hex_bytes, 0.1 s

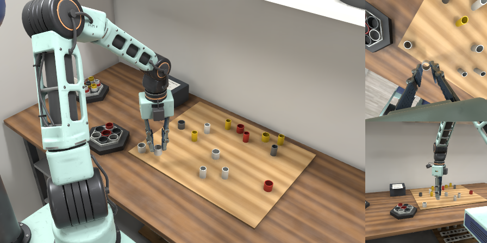R -71 812 961, 0 100 0, 98 0 20, 26. Base. Camera 907, 1 60 80, 100 -1 0

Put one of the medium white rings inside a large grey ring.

8A37467BD7F08088DED8A800800800
